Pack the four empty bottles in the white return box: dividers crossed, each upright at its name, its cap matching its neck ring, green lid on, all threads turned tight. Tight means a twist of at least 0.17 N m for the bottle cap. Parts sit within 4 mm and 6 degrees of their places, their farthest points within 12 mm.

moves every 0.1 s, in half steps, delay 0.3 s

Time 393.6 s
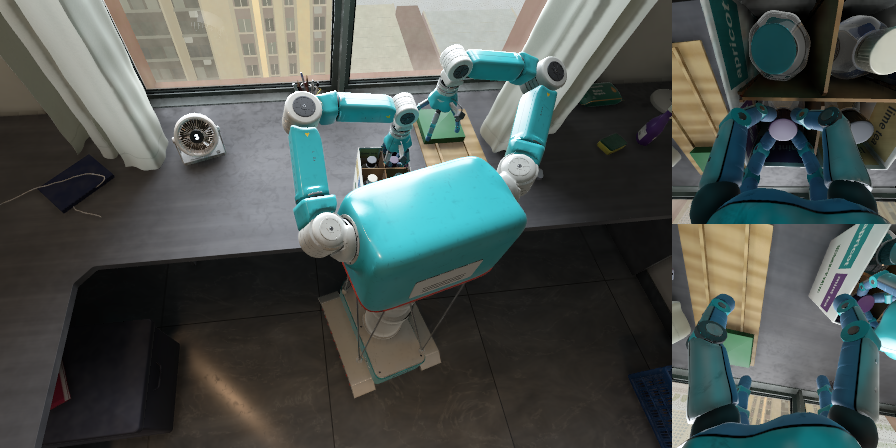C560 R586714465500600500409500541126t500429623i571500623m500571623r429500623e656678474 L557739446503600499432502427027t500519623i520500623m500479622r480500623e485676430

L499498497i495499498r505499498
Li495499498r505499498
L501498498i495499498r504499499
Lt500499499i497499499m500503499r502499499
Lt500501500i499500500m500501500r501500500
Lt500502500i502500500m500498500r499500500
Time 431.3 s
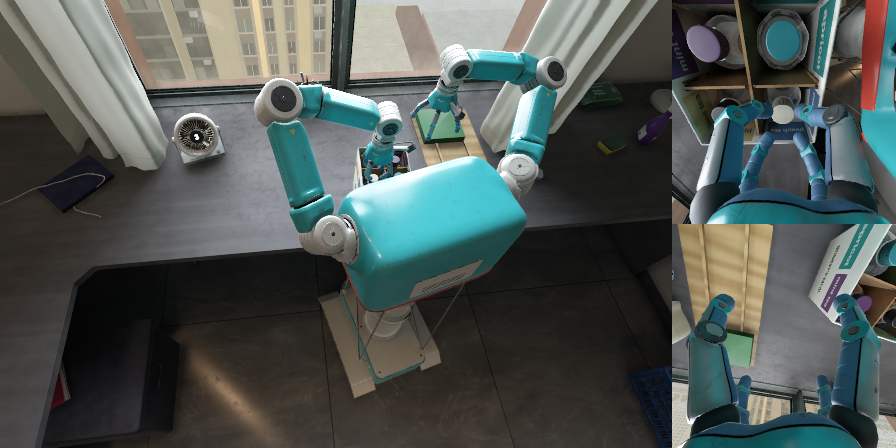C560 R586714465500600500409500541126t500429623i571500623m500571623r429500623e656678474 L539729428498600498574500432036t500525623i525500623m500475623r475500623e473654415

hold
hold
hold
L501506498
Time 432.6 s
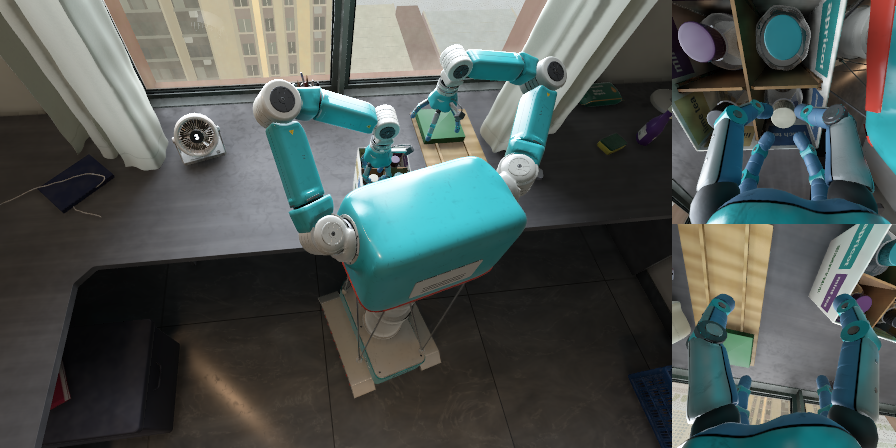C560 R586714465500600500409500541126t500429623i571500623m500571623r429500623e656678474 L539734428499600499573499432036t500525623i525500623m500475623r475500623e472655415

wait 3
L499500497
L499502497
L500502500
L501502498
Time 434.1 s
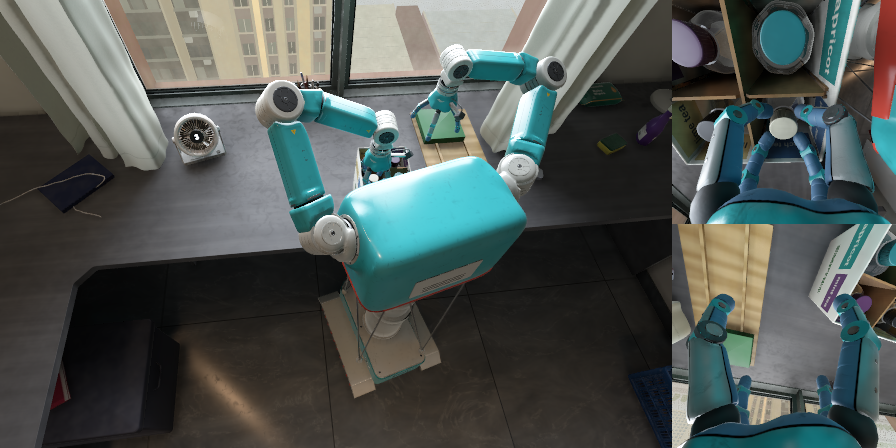C560 R586714465500600500409500541126t500429623i571500623m500571623r429500623e656678474 L539738428499600498573500432036t500525623i525500623m500475623r475500623e474657417

Lt500495500m500506500r506500500
Lt500495500i495500500
Lt500495500i494500500m500506500r506500500
Lt500500499i494500500m500501500r501500500
Lt500497499i496500498m500506498r505500498
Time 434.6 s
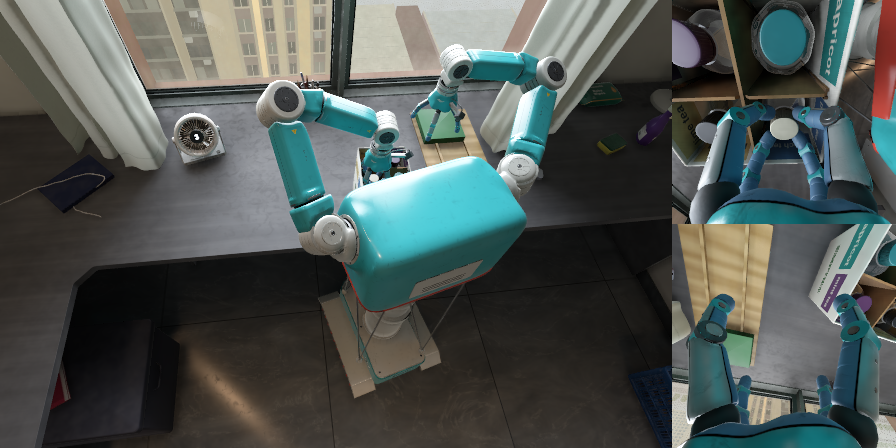C560 R586714465500600500409500541126t500429623i571500623m500571623r429500623e656678474 L539738428499600498573500432029t500521623i521500623m500479624r479500624e474657417

Lt500494497i493500496m500509495r509500495
Lt500494498m500509496r509500496
hold
hold
hold
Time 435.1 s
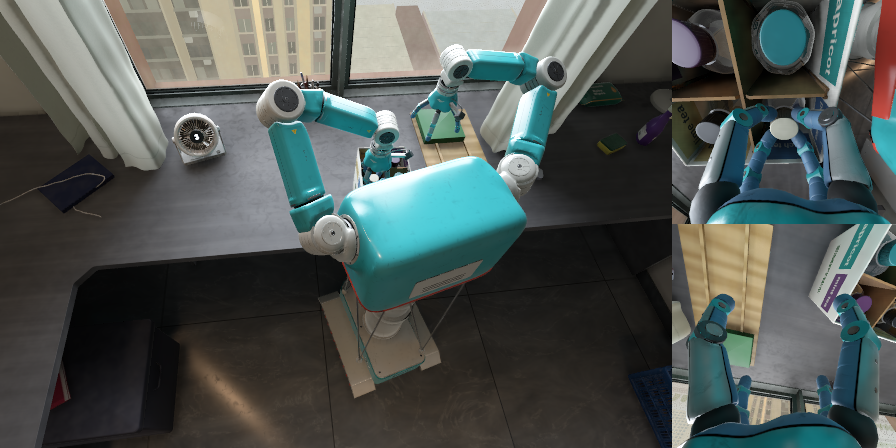C560 R586714465500600500409500541126t500429623i571500623m500571623r429500623e656678474 L539738428499600498573500432027t500520623i519500623m500480623r480500623e474657417

hold
L501490498
L501480498e500486491
L501464498
L501452498
L499446497
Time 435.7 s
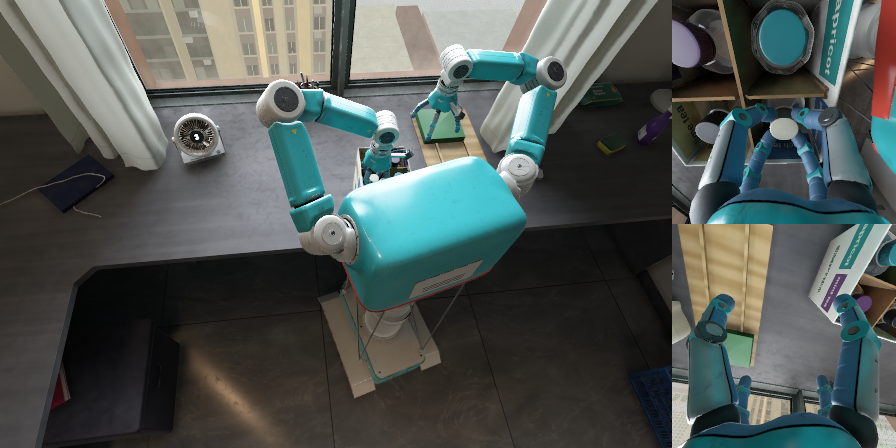C560 R586714465500600500409500541126t500429623i571500623m500571623r429500623e656678474 L539738428499600498573500432027t500520623i519500623m500480623r480500623e474657417

L501450498
L501460498
L501474498
L501486498
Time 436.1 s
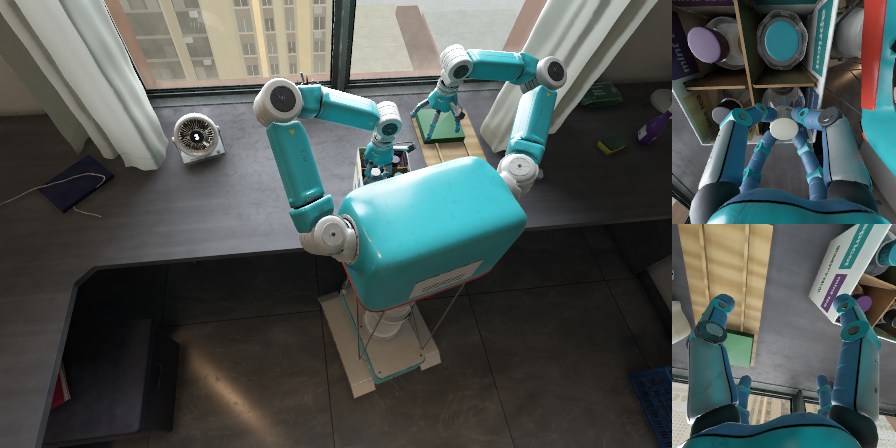C560 R586714465500600500409500541126t500429623i571500623m500571623r429500623e656678474 L539729427499600498573500432027t500520623i519500623m500480623r480500623e473653414

hold
L500498500
hold
hold
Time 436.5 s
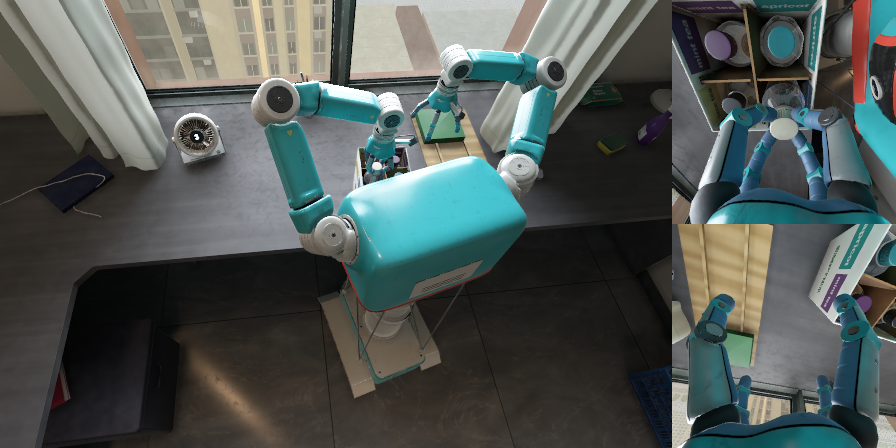C560 R586714465500600500409500541126t500429623i571500623m500571623r429500623e656678474 L539723427499600498573500432027t500520623i519500623m500480623r480500623e472651412

hold
L501502498498500499500
L501506498496500500500
L501508498
L501506498
hold
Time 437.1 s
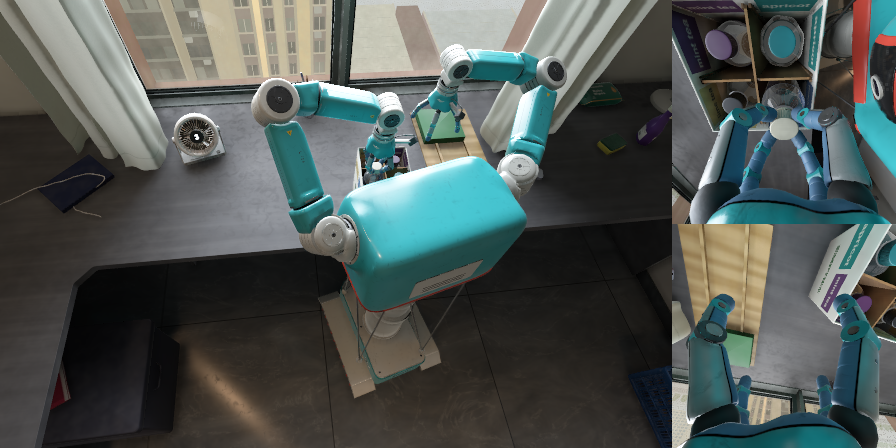C560 R586714465500600500409500541126t500429623i571500623m500571623r429500623e656678474 L539724427499600498573499432027t500520623i519500623m500480623r480500623e472651412

hold
hold
L501506498
L501516498
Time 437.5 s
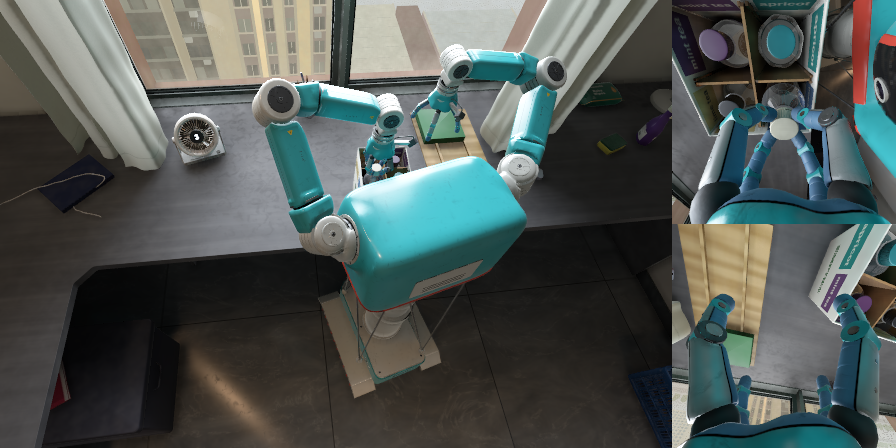C560 R586714465500600500409500541126t500429623i571500623m500571623r429500623e656678474 L539725427499600496573498432027t500520623i519500623m500480623r480500623e472652413

L499530497e505508507
L498540499e506510510
L500536500
L501528498
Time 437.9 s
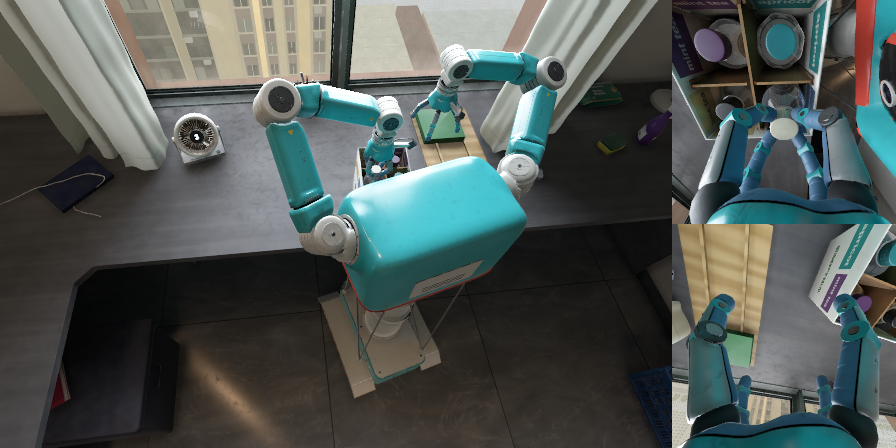C560 R586714465500600500409500541126t500429623i571500623m500571623r429500623e656678474 L539728427499600496573498432027t500520623i519500623m500480623r480500623e473653414

L501520498
L501514498i494501498m499507497r508501497
L501508498
L501504498
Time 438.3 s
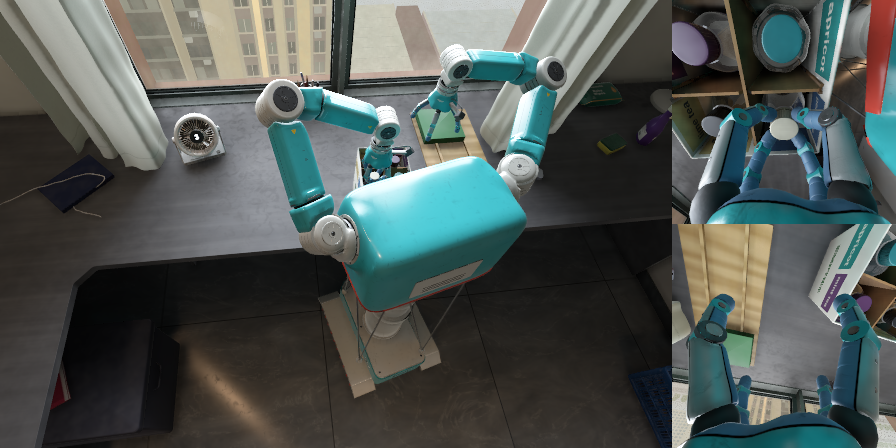C560 R586714465500600500409500541126t500429623i571500623m500571623r429500623e656678474 L539736427499600496573498432027t500520623i519500623m500480623r480500623e474656416

L501502498
L501502498
hold
hold
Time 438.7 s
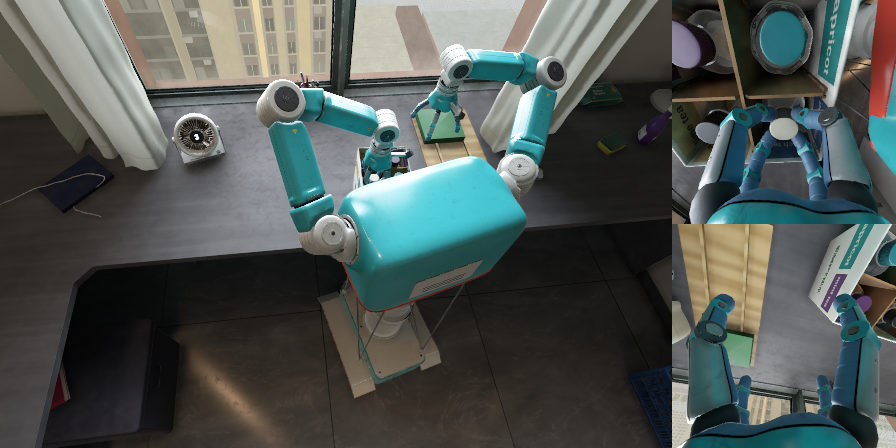C560 R586714465500600500409500541126t500429623i571500623m500571623r429500623e656678474 L539738427499600496573498432027t500520623i520500623m500480623r480500623e474657417

hold
Lt500497499i497500499m500504499r504500499
Lt500500499i499500500m500501500r501500500
Lt500502500i502500500m500498500r499500500
Lt500503500i503500500m500497500r497500500
Lt500504500i504500499m500496499r496500499
Li504500500
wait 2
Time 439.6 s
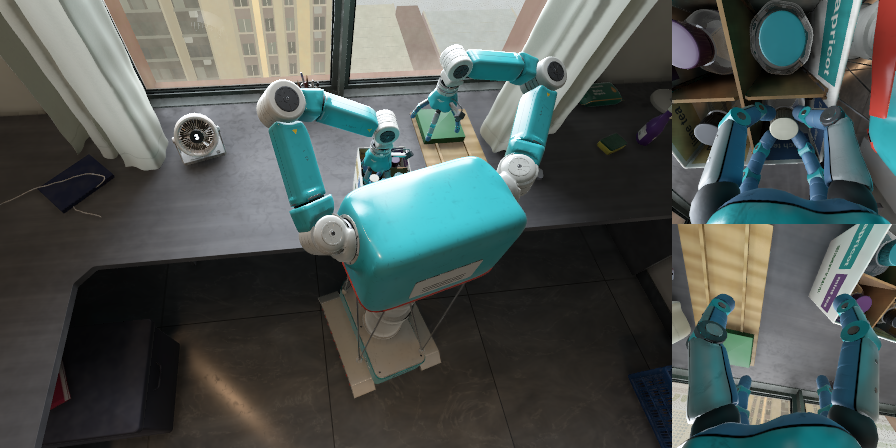C560 R586714465500600500409500541126t500429623i571500623m500571623r429500623e656678474 L539738427499600496573498432032t500523623i522500623m500478624r478500624e474657417

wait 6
L501490498
L499480497
L499470497
L500460500
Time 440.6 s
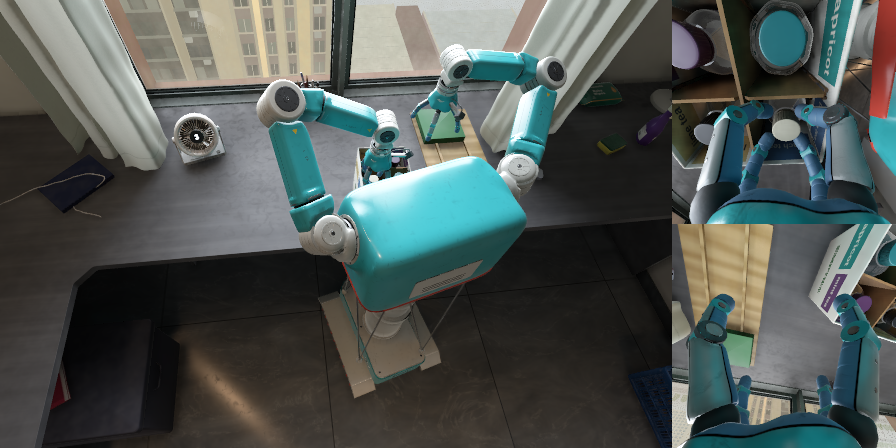C560 R586714465500600500409500541126t500429623i571500623m500571623r429500623e656678474 L539738427499600496573498432037t500525623i525500623m500475623r475500623e474657417

L500448500
L501442498
L501452498
L501468498
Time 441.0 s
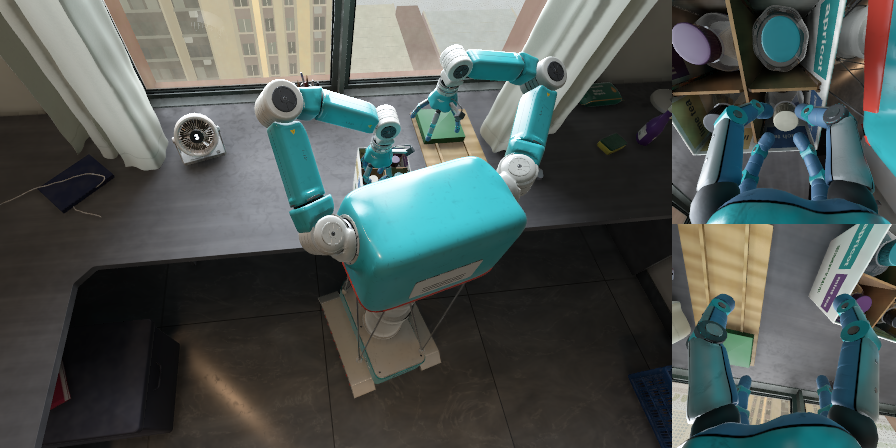C560 R586714465500600500409500541126t500429623i571500623m500571623r429500623e656678474 L539733427499600496573498432037t500525623i525500623m500475623r475500623e473655415

L501484498
hold
hold
L503498499500490500500e506492497
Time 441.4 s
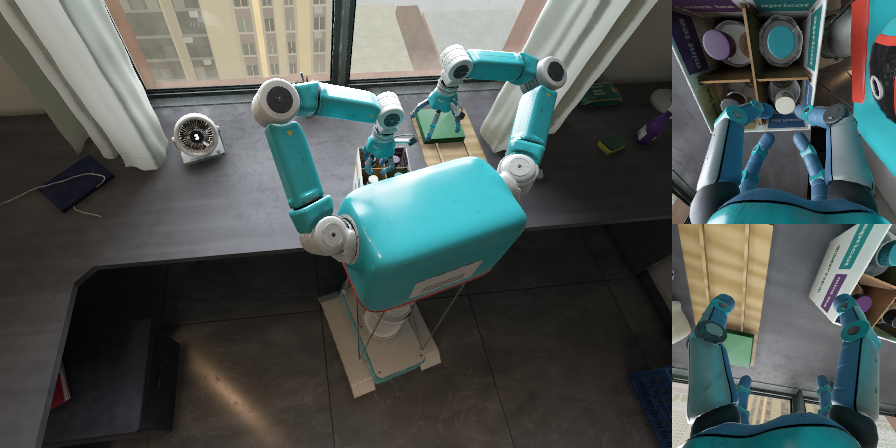C560 R586714465500600500409500541126t500429623i571500623m500571623r429500623e656678474 L539723427499600496573498432037t500525623i525500623m500475623r475500623e472652412

L509498500500478500500
L516498500502462501500
L523500499502450501500
L525500500502440501500
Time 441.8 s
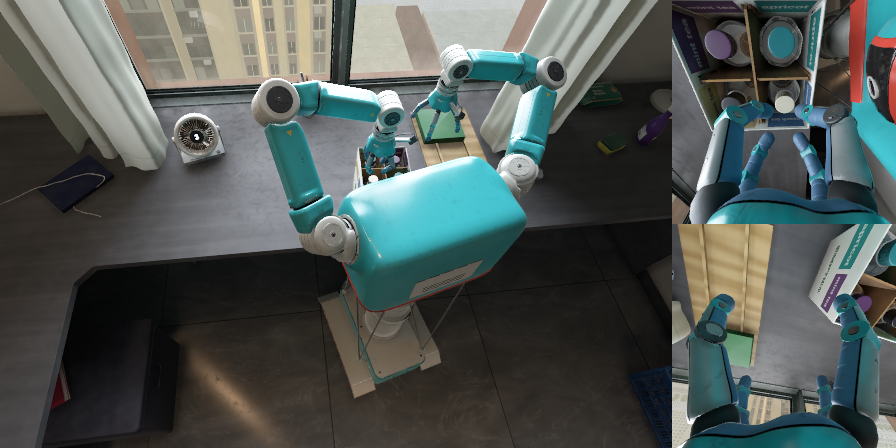C560 R586714465500600500409500541126t500429623i571500623m500571623r429500623e656678474 L539723427499600496575498434037t500525623i525500623m500475623r475500623e472651412

L527498501502436501500e535474490
L527498501502436501500e537472487
L527498501503436499500e536476488
L525500500502436501500e536478488
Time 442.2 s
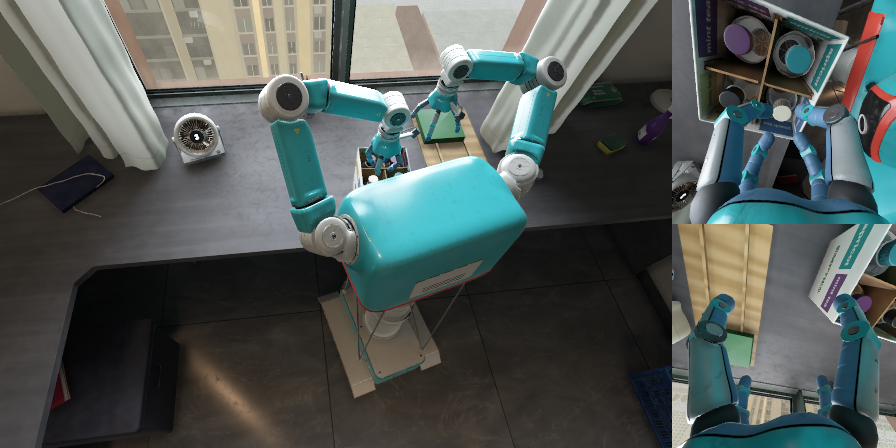C560 R586714465500600500409500541126t500429623i571500623m500571623r429500623e656678474 L544723428499600497593499464037t500525623i525500623m500475623r475500623e478647411

L525500500502436501500e539478488
L528498500502436501500e540478486
L528498500502436501500e543478485
L525498500502438501500e541480484
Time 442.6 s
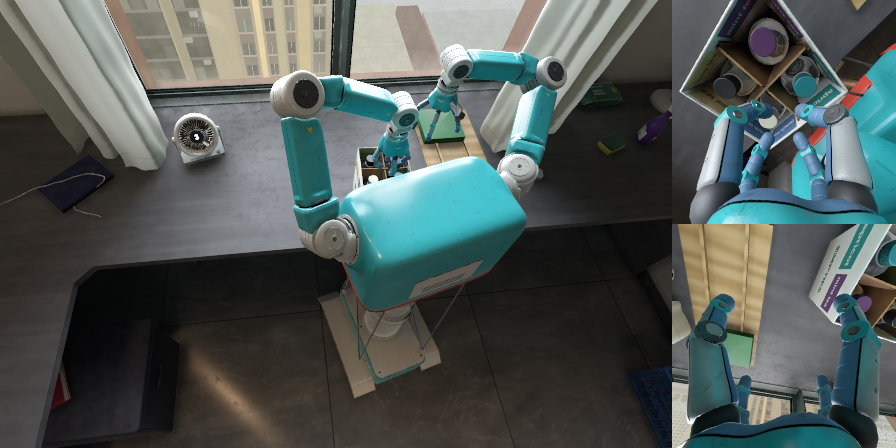C560 R586714465500600500409500541126t500429623i571500623m500571623r429500623e656678474 L549723428500600498599500511037t500525623i525500623m500475623r475500623e486642408

L525498500503444499500e538482485
L518498501501456498500e529488489
L512498500500472500500
L505498498500488500500
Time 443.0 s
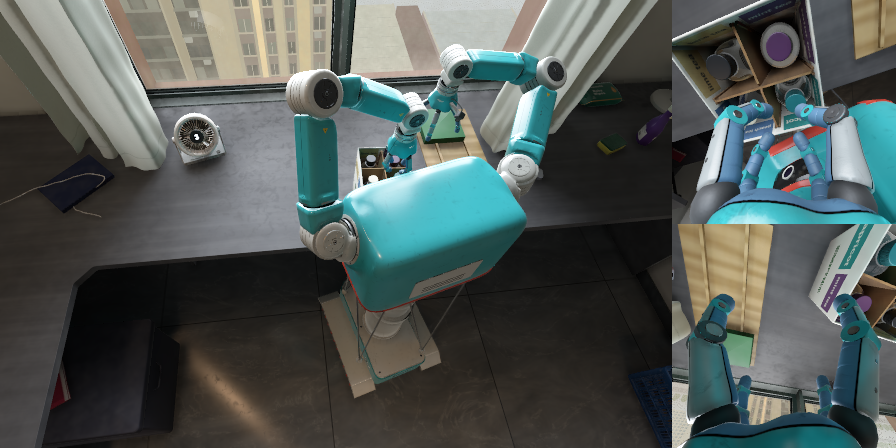C560 R586714465500600500409500541126t500429623i571500623m500571623r429500623e656678474 L555724429500600499583500556037t500525623i525500623m500475623r475500623e495637405

hold
L501498498500500500500
hold
hold
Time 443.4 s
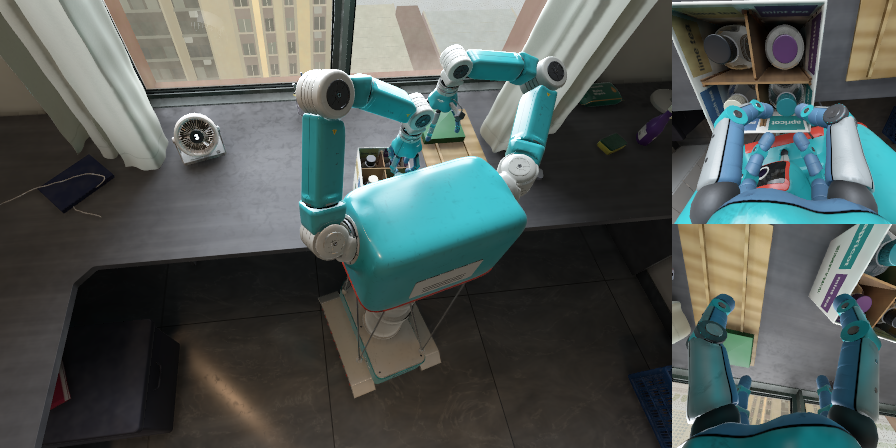C560 R586714465500600500409500541126t500429623i571500623m500571623r429500623e656678474 L558724429500600500568500573037t500525623i525500623m500475623r475500623e500635403

L501504498
L501512498
L504524497499500502500
L504530497
L504530497499500502500
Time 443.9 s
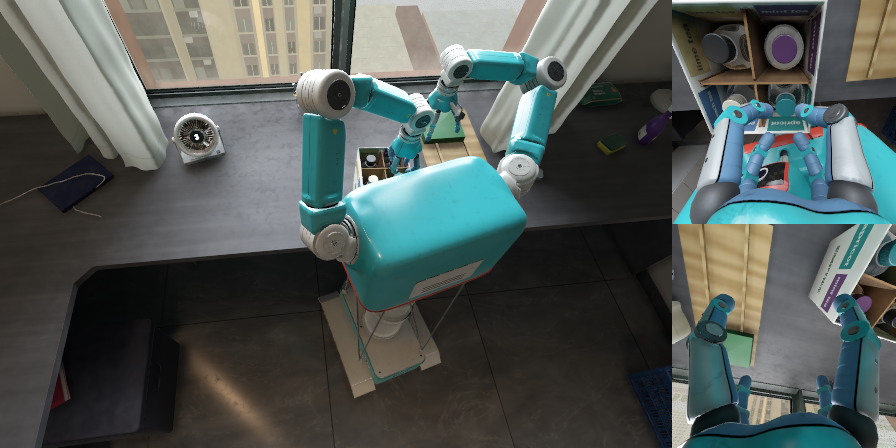C560 R586714465500600500409500541126t500429623i571500623m500571623r429500623e656678474 L558725429500600500568500573037t500525623i525500623m500475623r475500623e500636404

L501524498
L501518498
L501514498
hold
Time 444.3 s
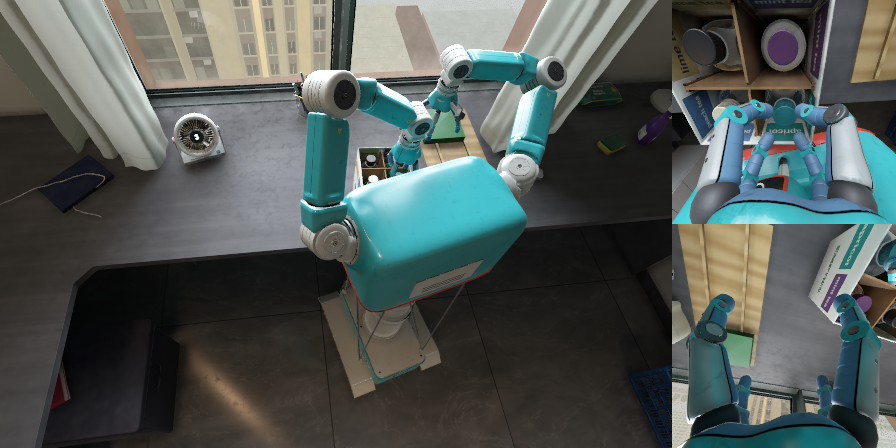C560 R586714465500600500409500541126t500429623i571500623m500571623r429500623e656678474 L558731429499600499568502573037t500525623i525500623m500475623r475500623e503638406

hold
hold
L501500498
L501502498
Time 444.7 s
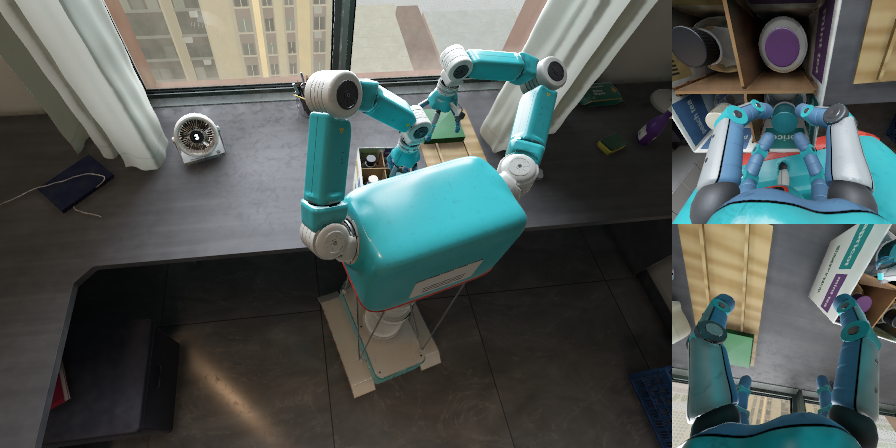C560 R586714465500600500409500541126t500429623i571500623m500571623r429500623e656678474 L559734429499600499568501573037t500525623i525500623m500475623r475500623e504639407

L498504499
L498506499
L499506497
L499504497
L497502498499500497500
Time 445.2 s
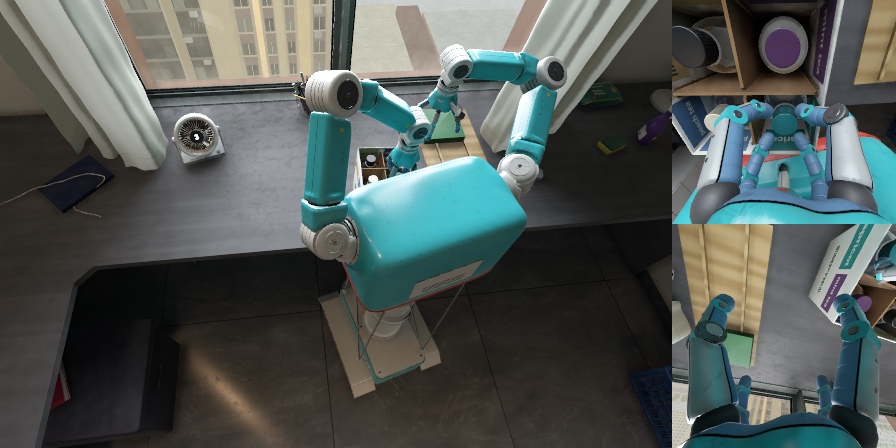C560 R586714465500600500409500541126t500429623i571500623m500571623r429500623e656678474 L558735429499600499568501573037t500525623i525500623m500475623r475500623e504639408

L494502499
hold
L498498499501500498500
hold
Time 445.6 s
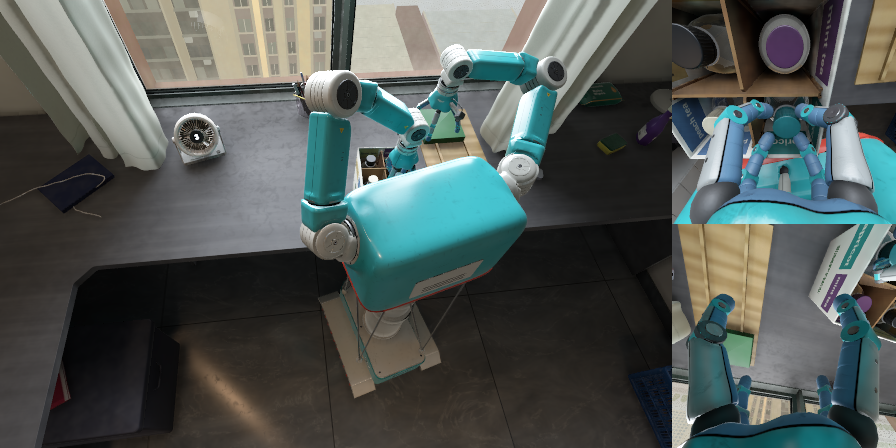C560 R586714465500600500409500541126t500429623i571500623m500571623r429500623e656678474 L558736429500600499568501573037t500525623i525500623m500475623r475500623e504640408

hold
hold
Lt500495500i495500500m500504500r504500500
hold
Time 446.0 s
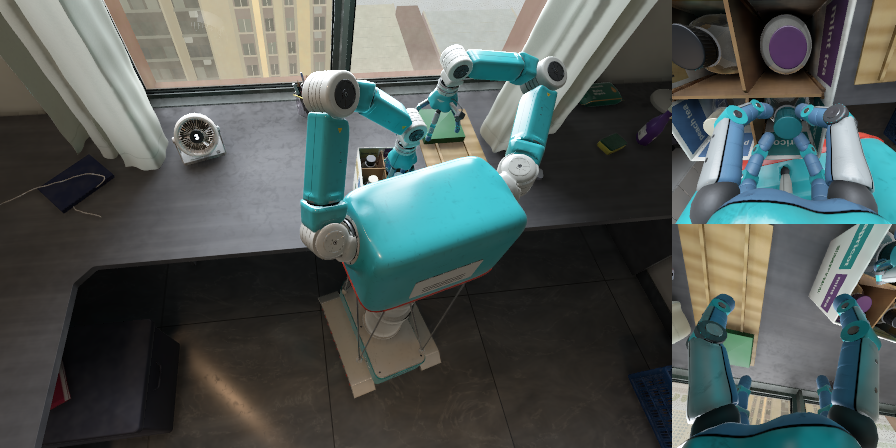C560 R586714465500600500409500541126t500429623i571500623m500571623r429500623e656678474 L557736429501600499568500573037t500525623i525500623m500475623r475500623e503640408

Lt500495500i494500500r504500500
Li494500500m500504500r499500500
Lt500501500i494500500m500504500r499500500
Lt500501500i499500500
L501498498t500497499i497500498m500502499r504500499
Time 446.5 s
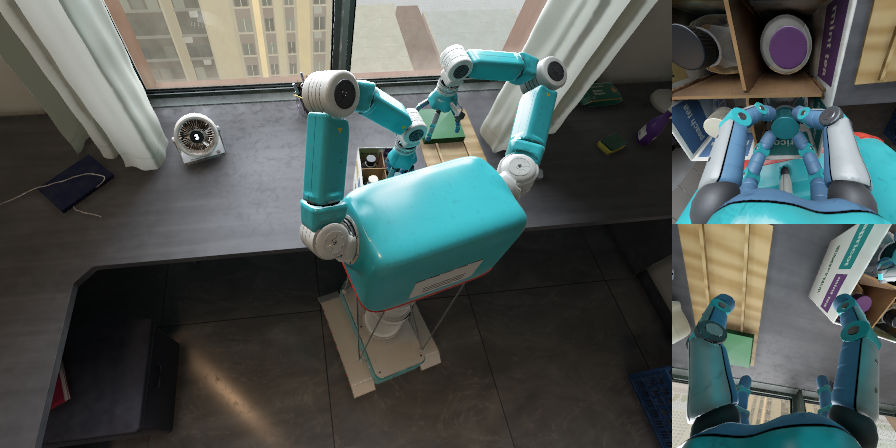C560 R586714465500600500409500541126t500429623i571500623m500571623r429500623e656678474 L557736429501600499568500573029t500521623i520500624m500479623r478500623e503640408

Lt500493498i492500496m500506497r508500497
hold
Lt500495498i493500497m500505498r506500498
Lt500496499i494500498m500504499r505500499
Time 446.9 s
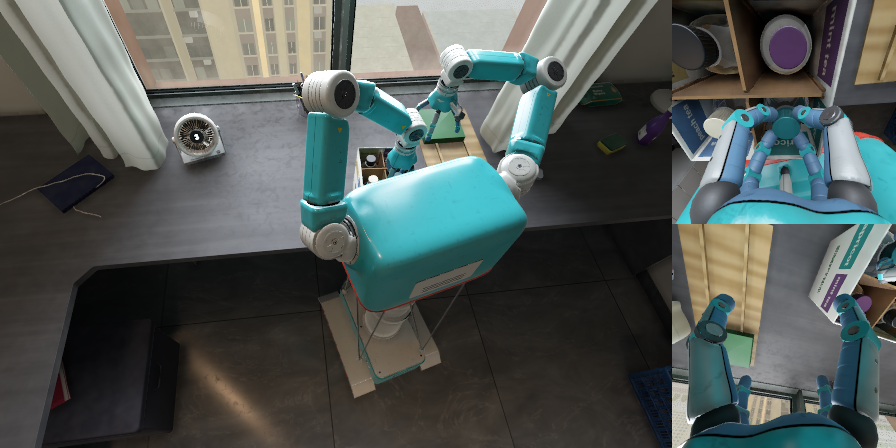C560 R586714465500600500409500541126t500429623i571500623m500571623r429500623e656678474 L557736429501600499568500573028t500521623i518500624m500480623r477500623e503640408

hold
Lt500496498
hold
hold
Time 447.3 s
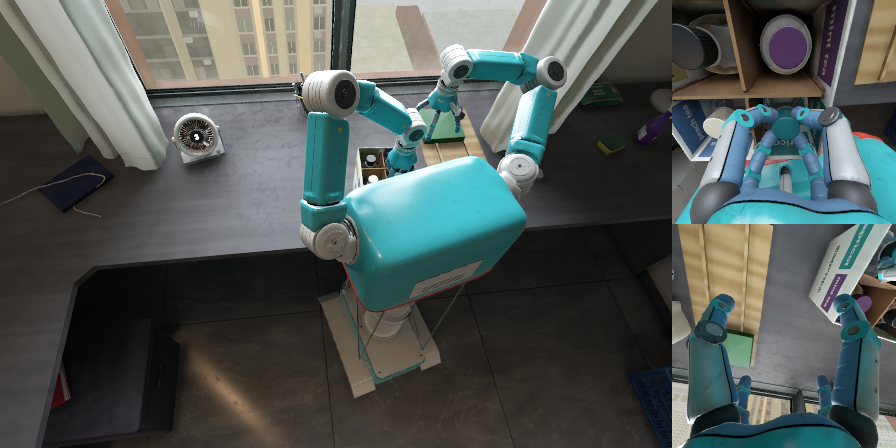C560 R586714465500600500409500541126t500429623i571500623m500571623r429500623e656678474 L557736429501600499568500573027t500520624i518500623m500481623r477500623e503640408

hold
L501490498
L501482498
L501470498
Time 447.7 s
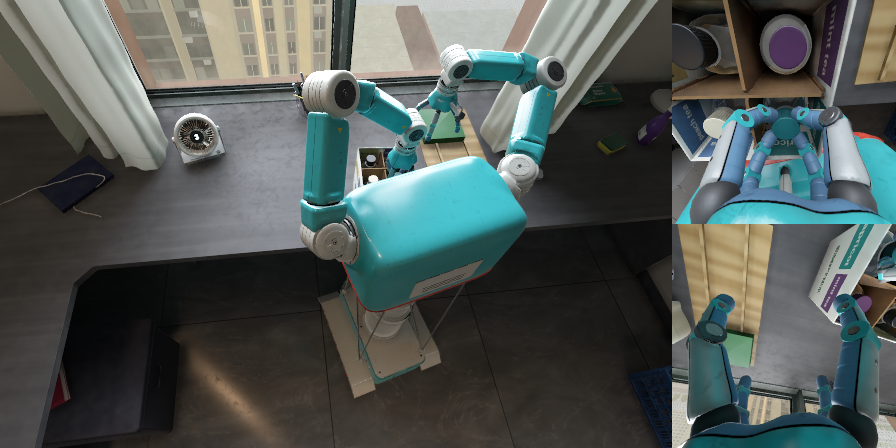C560 R586714465500600500409500541126t500429623i571500623m500571623r429500623e656678474 L557736429501600499568500573027t500520623i518500623m500480623r477500623e503640408

L501458498
L500452500i494499498m500505498r505499498
L500454500i494499498r505499498
L501466498i494499498r505499498
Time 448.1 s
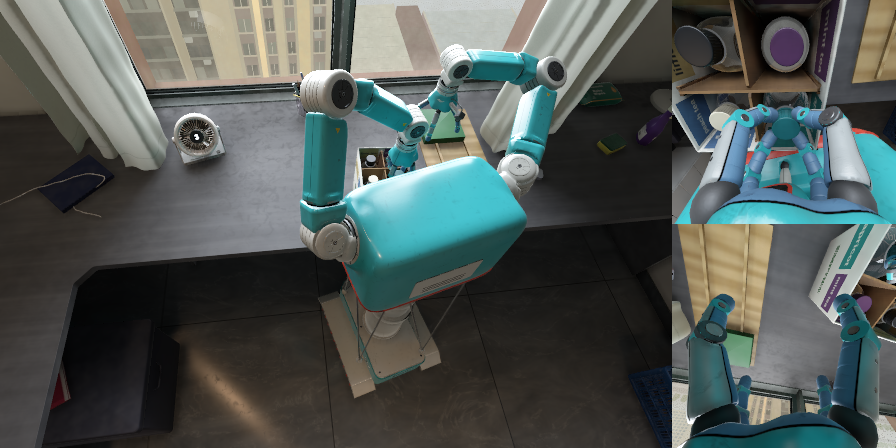C560 R586714465500600500409500541126t500429623i571500623m500571623r429500623e656678474 L557732429501600499568500573027t500520623i518500623m500481623r477500623e502639407

L501478498i494499498r505499498
L501488498i494499498r505499498
Li494499498r505499498
Li494499497r505499498
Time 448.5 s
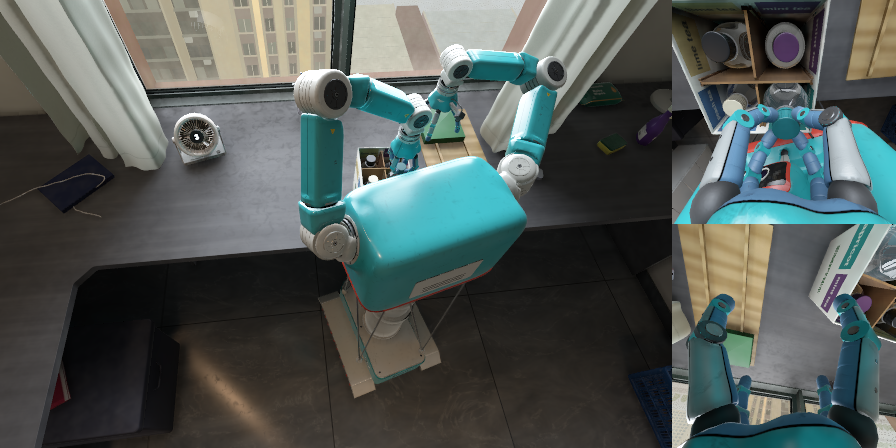C560 R586714465500600500409500541126t500429623i571500623m500571623r429500623e656678474 L557724429501600499568500573027t500520623i518500624m500481623r478500623e499636404

Li494498497m501505498r505499498
Li494498497m501505498r505498498
Li495498498m501505498r505498498
L501500498t500497499i495498498m501505498r505498498
L501508498i494498498m501505498r505498498
L499516497499500502500i494498498m501505498r505498498
L500530500i494498498m501505498r505498499
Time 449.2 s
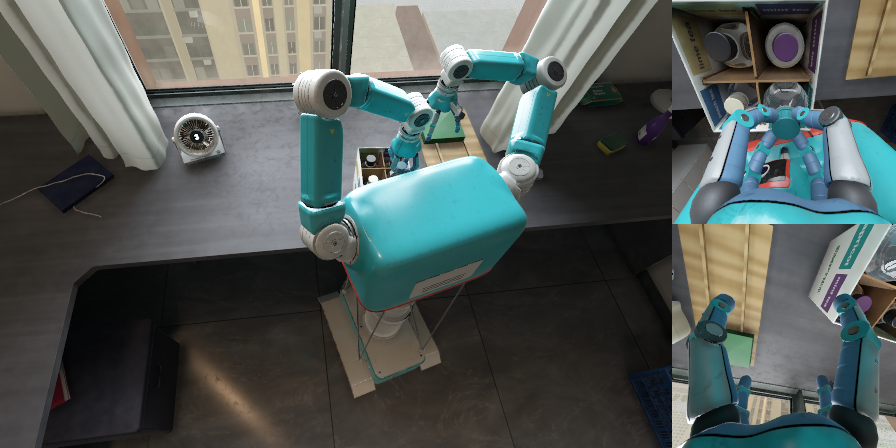C560 R586714465500600500409500541126t500429623i571500623m500571623r429500623e656678474 L557723429501600499568500573026t500520623i518500623m500481623r477500623e498636404

L500540500497500501500i494498498m501505498r505498499
L501536498i494498498m501505498r505498499e516510512
L501526498i494498498m501505498r505498498e518506505
L501518498i494498498m501505498r505498498e511504504
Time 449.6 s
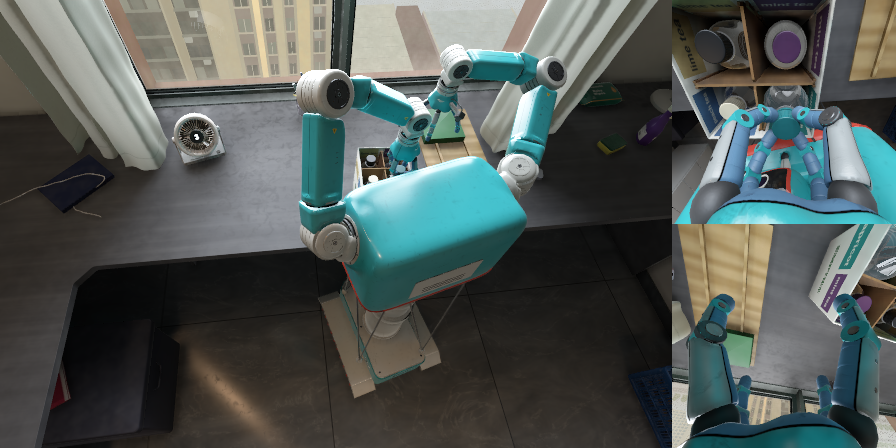C560 R586714465500600500409500541126t500429623i571500623m500571623r429500623e656678474 L557729429500600498568501573027t500521623i518500623m500481623r477500623e500637406

L499514497i494498498m501505498r505498498e506506506
L501510498i494498497m501505498r505498498e504504505
L501506498i494498497m501505498r505498498e503504504
Li494498497m501505498r505498498e502502501
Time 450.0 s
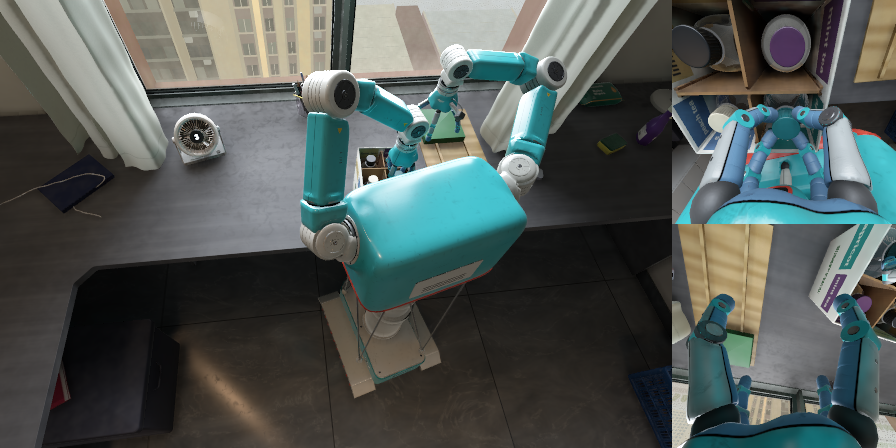C560 R586714465500600500409500541126t500429623i571500623m500571623r429500623e656678474 L557735429500600497568502573027t500521623i518500624m500481623r478500623e503639408

L500500500i494498498m501505498r505498498
Li494498498m501505498r505498499
L501498498i494498498m501505498r505498499
Li494498498m501505498r505498499
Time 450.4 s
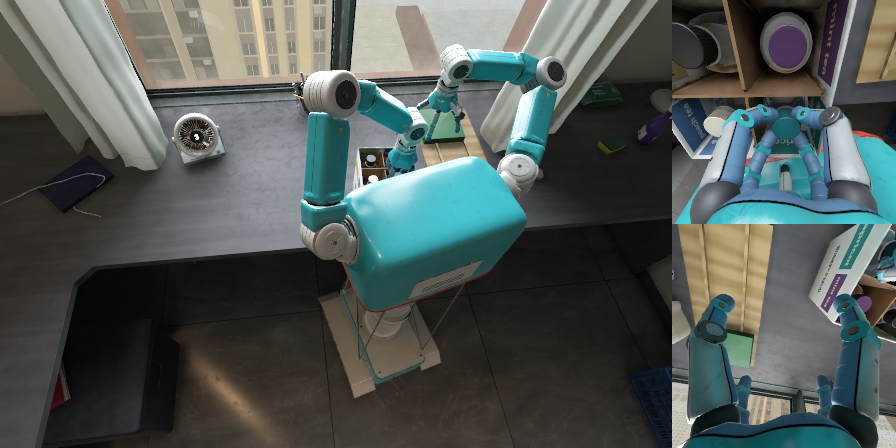C560 R586714465500600500409500541126t500429623i571500623m500571623r429500623e656678474 L557736429500600497568502573027t500521623i518500623m500481623r477500623e503640408

Li494498498m501505498r505498498
Li494498498m501505498r505498498
Li494498498m501505498r505498498
Li494498497m501505498r505498498
